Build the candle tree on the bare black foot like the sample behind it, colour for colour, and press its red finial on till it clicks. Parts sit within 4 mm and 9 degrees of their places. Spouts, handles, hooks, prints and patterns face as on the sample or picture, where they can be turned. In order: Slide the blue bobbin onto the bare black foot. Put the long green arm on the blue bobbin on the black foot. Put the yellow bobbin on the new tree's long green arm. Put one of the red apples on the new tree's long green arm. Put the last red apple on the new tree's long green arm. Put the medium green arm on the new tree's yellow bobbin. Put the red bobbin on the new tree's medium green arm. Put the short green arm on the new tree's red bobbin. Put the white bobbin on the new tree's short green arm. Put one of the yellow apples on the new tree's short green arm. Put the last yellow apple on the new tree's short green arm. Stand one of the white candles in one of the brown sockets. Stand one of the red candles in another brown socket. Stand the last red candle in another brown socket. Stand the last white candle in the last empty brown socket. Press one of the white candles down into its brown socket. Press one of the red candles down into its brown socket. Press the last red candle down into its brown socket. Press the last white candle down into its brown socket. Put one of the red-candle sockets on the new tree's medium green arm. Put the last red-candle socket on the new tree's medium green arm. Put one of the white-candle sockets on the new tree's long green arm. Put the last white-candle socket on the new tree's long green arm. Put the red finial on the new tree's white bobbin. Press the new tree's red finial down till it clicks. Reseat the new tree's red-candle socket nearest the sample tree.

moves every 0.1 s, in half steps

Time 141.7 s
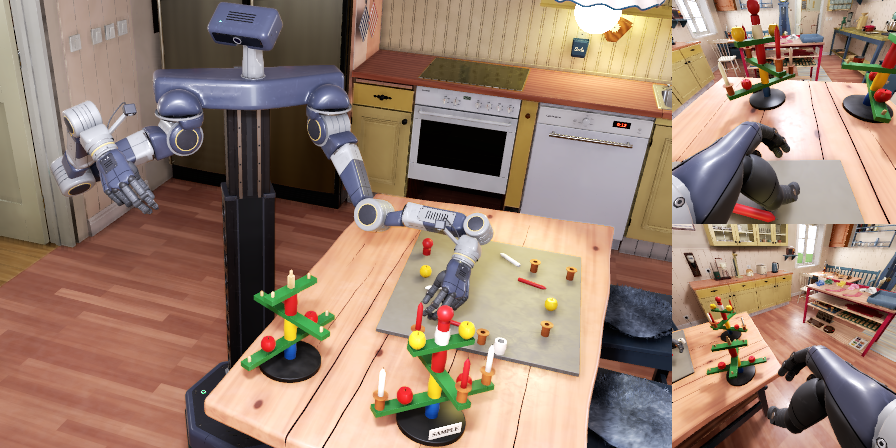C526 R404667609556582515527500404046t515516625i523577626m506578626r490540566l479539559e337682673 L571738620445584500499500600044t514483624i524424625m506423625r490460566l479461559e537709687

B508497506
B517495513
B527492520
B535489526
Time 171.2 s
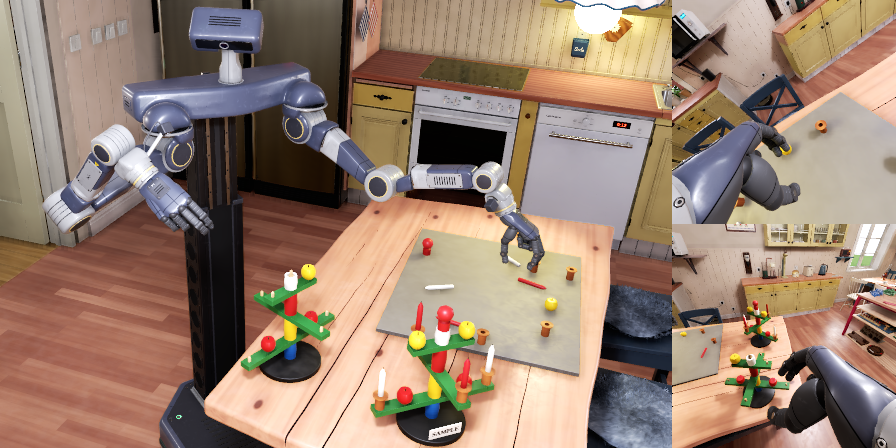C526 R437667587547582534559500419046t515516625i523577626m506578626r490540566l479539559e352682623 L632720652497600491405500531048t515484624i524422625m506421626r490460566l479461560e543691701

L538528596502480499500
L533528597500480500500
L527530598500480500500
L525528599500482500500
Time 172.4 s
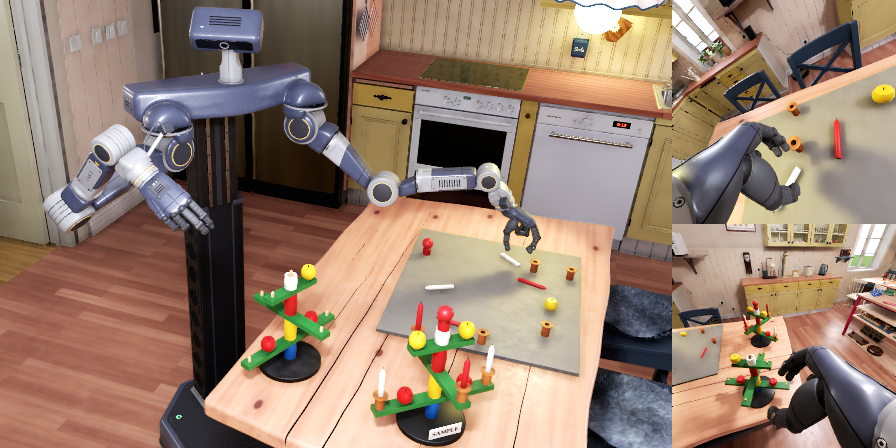C526 R437667587547582534559500419046t515516625i523577626m506578626r490540566l479539559e352682623 L646738702500600491400500499048t515484624i524422625m506421626r490460566l479461560e545704722

hold
hold
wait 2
L497498499
hold
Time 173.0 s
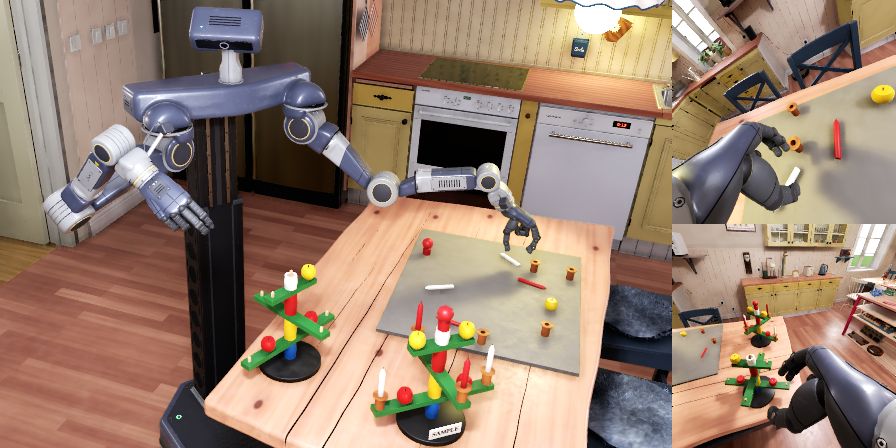C526 R437667587547582534559500419046t515516625i523577626m506578626r490540566l479539559e352682623 L646738702500600491400500499048t515484624i524422625m506421626r490460566l479461560e545704722

hold
L497498502
hold
hold
B503501497
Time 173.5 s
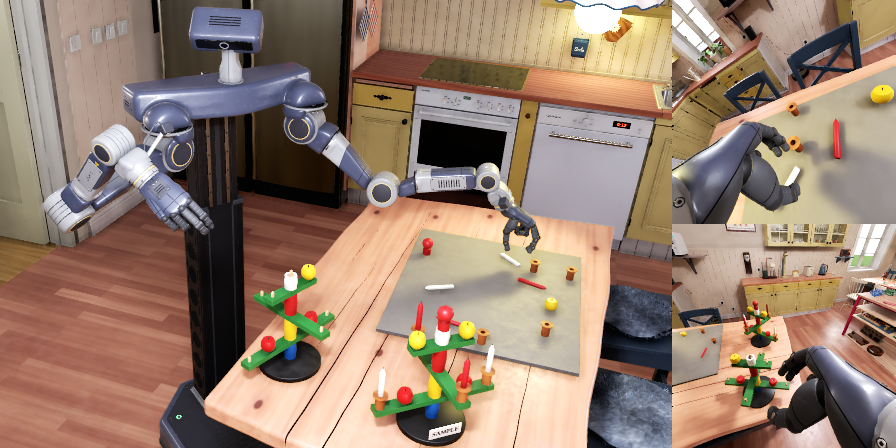C526 R437667587547582534559500419046t515516625i523577626m506578626r490540566l479539559e352682623 L645738702500600491400500499048t515484624i524422625m506421626r490460566l479461560e545705722

B513505487
B526509474
B537512464
B542514460
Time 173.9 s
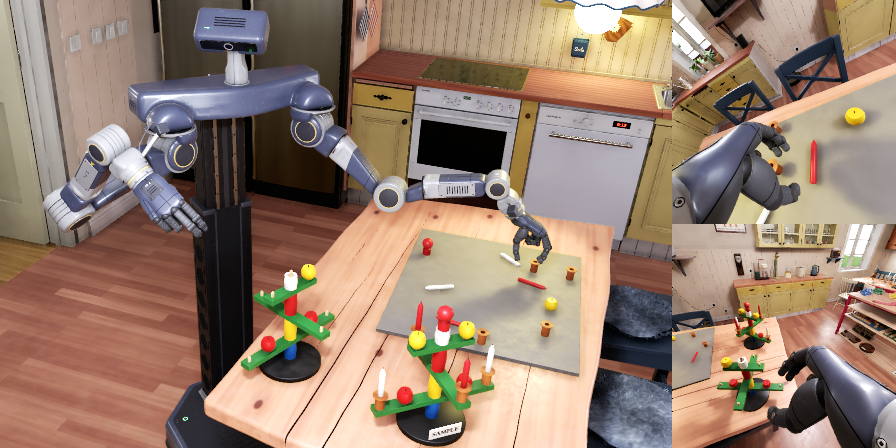C526 R435667582549582530553499415046t515516625i523577626m506578626r490540566l479539559e354682622 L651737681500600491400500506048t515484624i524422625m506421626r490460566l479461560e553704707

B541513461
B533511468
B521507479
hold
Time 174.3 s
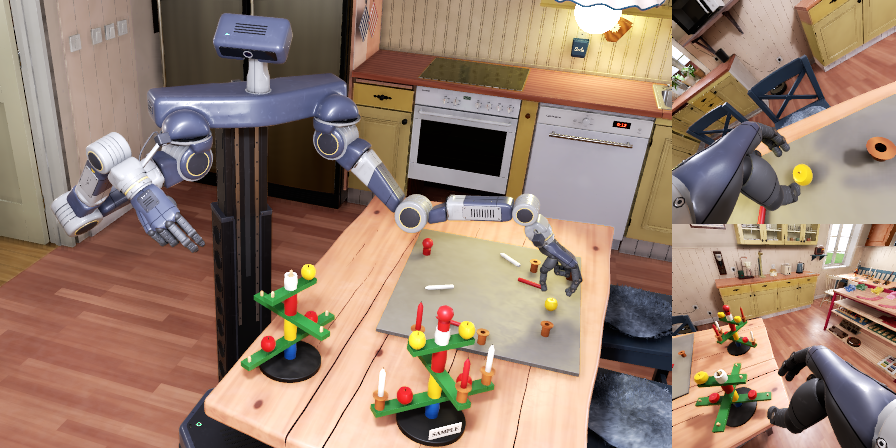C526 R436668571551582526545501411046t515516625i523577626m506578626r490540566l479539559e356682621 L660739650498600492401499515048t515484624i524422625m506421626r490460566l479461560e563705686

hold
hold
hold
hold
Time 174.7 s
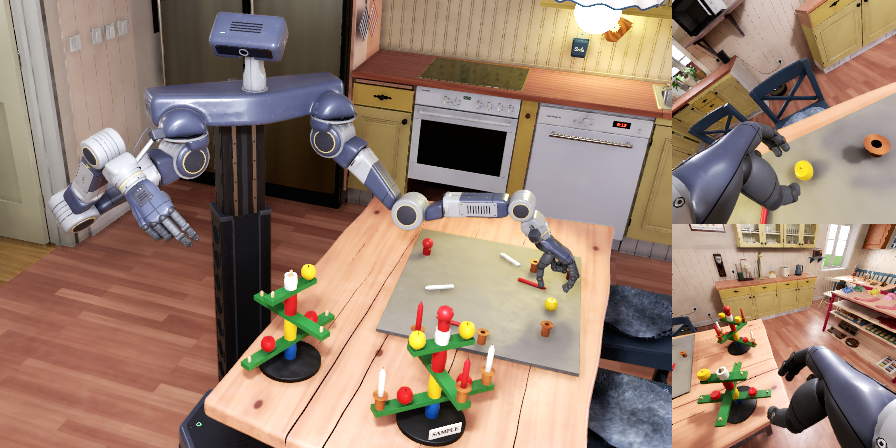C526 R433667573552582525544499410046t515516625i523577626m506578626r490540566l479539559e356682622 L658737651499600491401500516048t515484624i524422625m506421626r490460566l479461560e562705686

hold
hold
hold
hold
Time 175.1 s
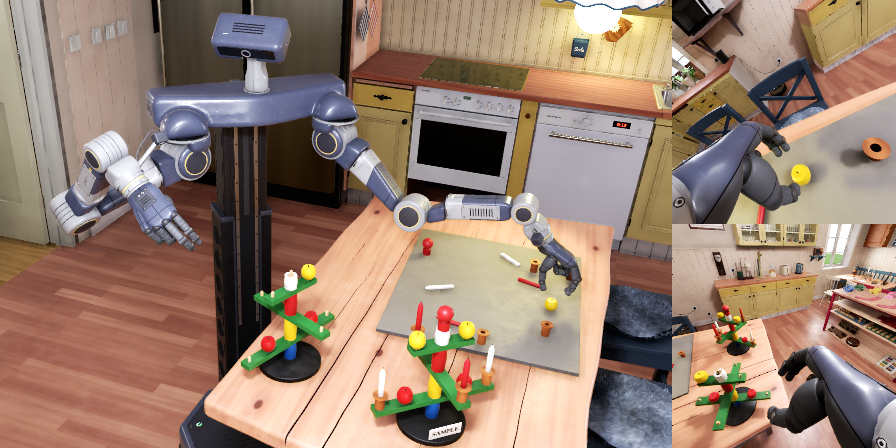C526 R434667572552582525544500410046t515516625i523577626m506578626r490540566l479539559e356682621 L659738649498600492401500516048t515484624i524422625m506421626r490460566l479461560e563705686

hold
L496516498
L496534493
L495540496
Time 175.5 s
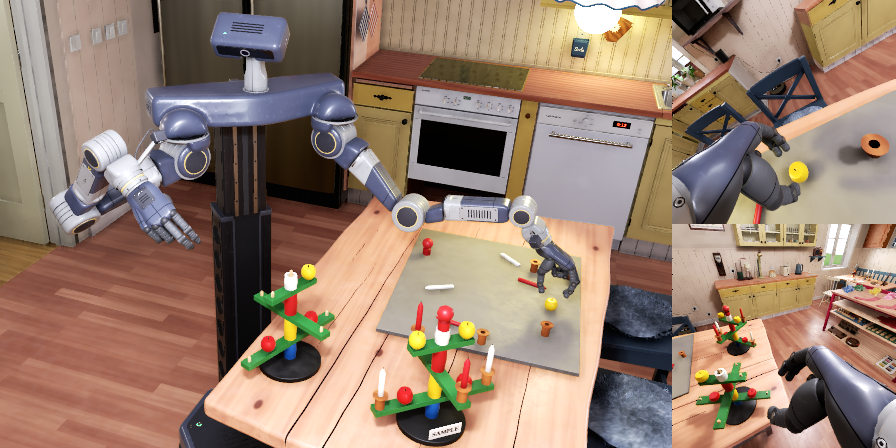C526 R434667572552582525544500410046t515516625i523577626m506578626r490540566l479539559e356682621 L658742649498600491401500516048t515484624i524422625m506421626r490460566l479461560e562706686

L497536499
L497532502
L497524502
L497514502
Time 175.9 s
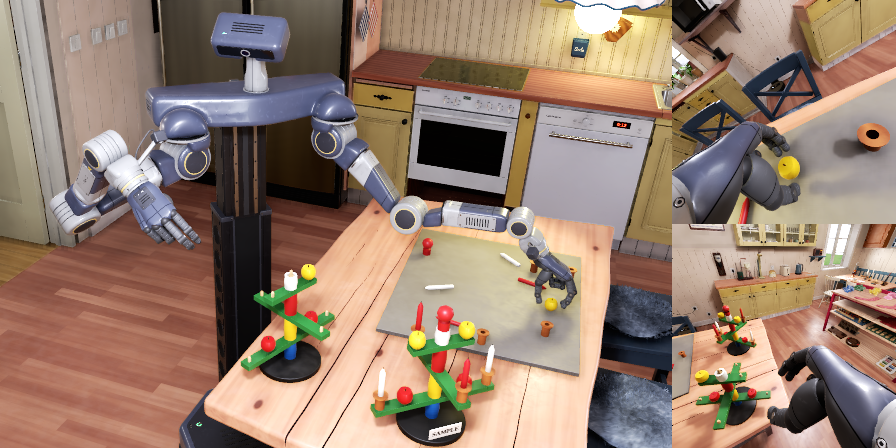C526 R434667572552582525544500410046t515516625i523577626m506578626r490540566l479539559e356682621 L658748649498600491401500516048t515484624i524422625m506421626r490460566l479461560e561707687

hold
hold
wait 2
Lt500496500i500504500m500505500
Lt500488500i500512500m500512500
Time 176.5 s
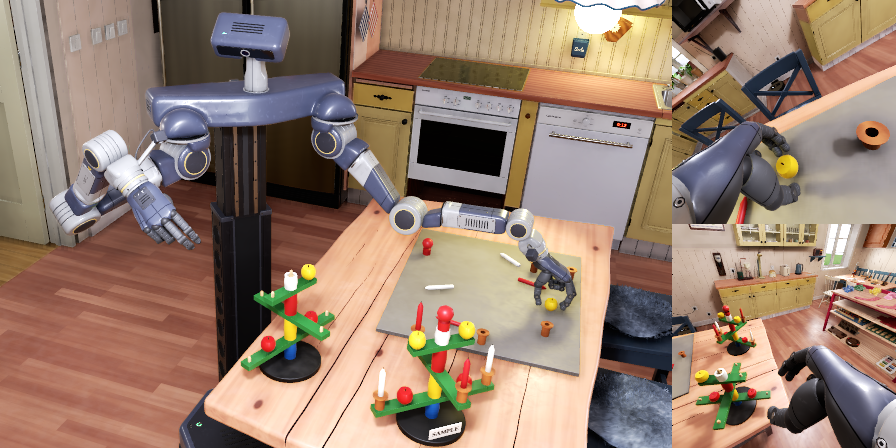C526 R434667572552582525544500410046t515516625i523577626m506578626r490540566l479539559e356682621 L658749648498600491401500516046t515484624i524422625m506422626r490460566l479461560e561708687

Li500512500m500512500
Lt500490500i500510500m500506500
Lt500502500i500502500
Lt501493498i499503499m500504498r500499499l500500499
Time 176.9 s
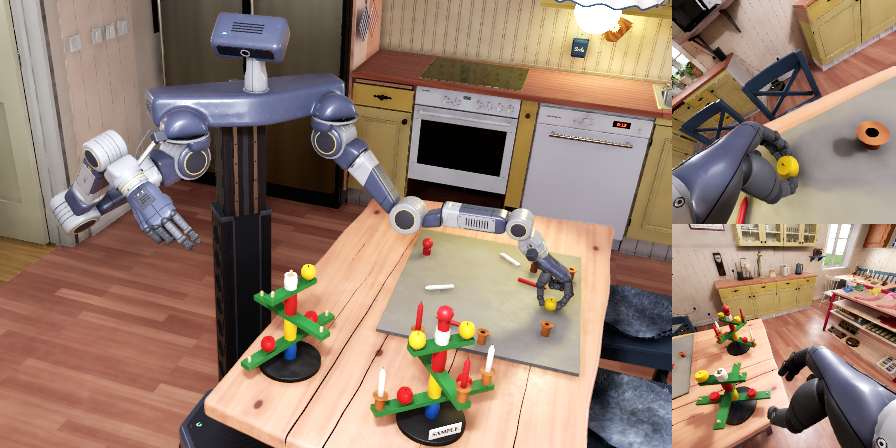C526 R434667572552582525544500410046t515516625i523577626m506578626r490540566l479539559e356682621 L658749648499600491401500516028t514476625i524433626m506432626r490460566l479461560e561708687

Lt502484496i499507498m500508497r500500497l500500497
Lt503477493i499510497m500511496l501500497
Lr500500497
Lt502478493i498512497m500512496r500500497l501499497
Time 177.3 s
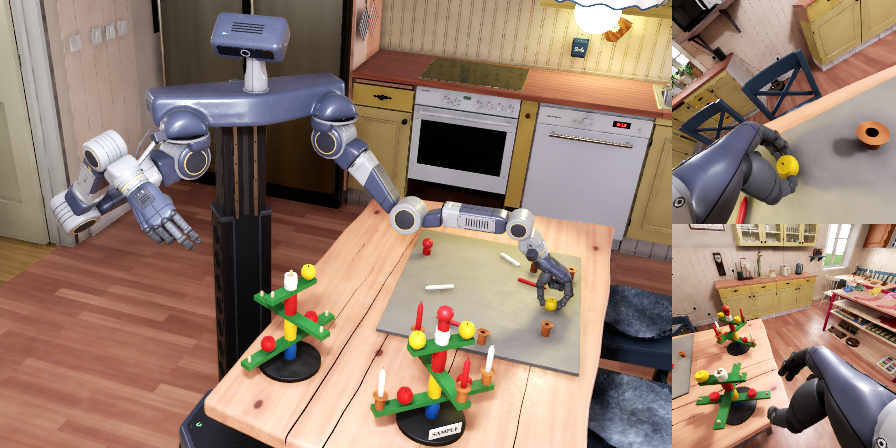C526 R434667572552582525544500410046t515516625i523577626m506578626r490540566l479539559e356682621 L658749648498600491401500516025t515473624i524433625m506433625r490460564l479461557e561708687

Lr500500497
Lr500500497l500500498
Lr500500497l500500498
L498494501
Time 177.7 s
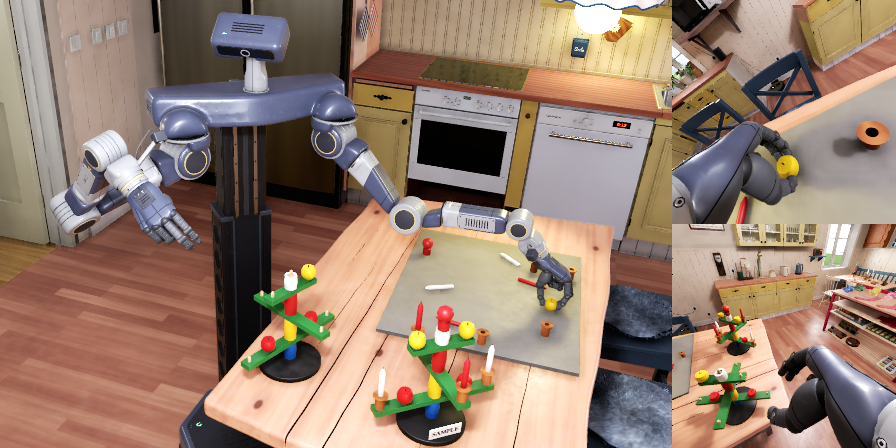C526 R434667572552582525544500410046t515516625i523577626m506578626r490540566l479539559e356682621 L658749648498600491401500516025t515473624i524433626m506433625r490460560l479461554e561708687

L498474501500502500500
L494452494r500499498l500499498
L474438473500508500500
L454436451500516500500
